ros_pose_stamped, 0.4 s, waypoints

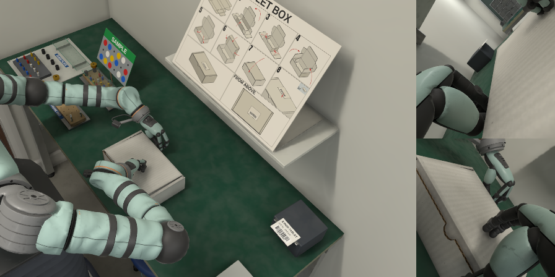R 390 -48 78, 11 5 -99, 92 37 12, 65, tips 12 1 104, 18 78 105, 4 80 105. L 547 23 44, 10 -41 -91, -23 88 -42, 0, tips 11 -34 103, 18 -40 105, 3 -40 104. Base. Camera 11 -763 1216, 45 47 -76, 77 -63 6
right_pose: {position: {x: 0.3895, y: -0.0484, z: 0.0784}, orientation: {x: 0.560, y: 0.826, z: 0.051, w: 0.034}}
right_gripper: {position: 0.0654}
right_thumb: {thumb_x: 0.0123, thumb_y: 0.0009, thumb_z: 0.1043}
right_index: {index_x: 0.0176, index_y: 0.0784, index_z: 0.1050}
right_middle: {middle_x: 0.0038, middle_y: 0.0796, middle_z: 0.1047}
left_pose: {position: {x: 0.5469, y: 0.0232, z: 0.0443}, orientation: {x: -0.125, y: 0.968, z: -0.216, w: 0.026}}
left_gripper: {position: 0.0000}
left_thumb: {thumb_x: 0.0115, thumb_y: -0.0335, thumb_z: 0.1033}
left_index: {index_x: 0.0182, index_y: -0.0405, index_z: 0.1050}
left_middle: {middle_x: 0.0030, middle_y: -0.0405, middle_z: 0.1045}
base: {forward: 0.0000, left: 0.0000, turn_left: 0.000}

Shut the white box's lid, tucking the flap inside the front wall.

right_pose: {position: {x: 0.3882, y: -0.0487, z: 0.0717}, orientation: {x: 0.560, y: 0.828, z: 0.017, w: 0.012}}
right_gripper: {position: 0.0638}
right_thumb: {thumb_x: 0.0124, thumb_y: 0.0011, thumb_z: 0.1043}
right_index: {index_x: 0.0175, index_y: 0.0780, index_z: 0.1050}
right_middle: {middle_x: 0.0031, middle_y: 0.0774, middle_z: 0.1057}
left_pose: {position: {x: 0.5466, y: 0.0232, z: 0.0446}, orientation: {x: -0.125, y: 0.968, z: -0.216, w: 0.026}}
left_thumb: {thumb_x: 0.0115, thumb_y: -0.0352, thumb_z: 0.1028}
left_index: {index_x: 0.0182, index_y: -0.0407, index_z: 0.1046}
left_middle: {middle_x: 0.0035, middle_y: -0.0395, middle_z: 0.1045}
base: {forward: 0.0000, left: -0.0001, turn_left: 0.000}
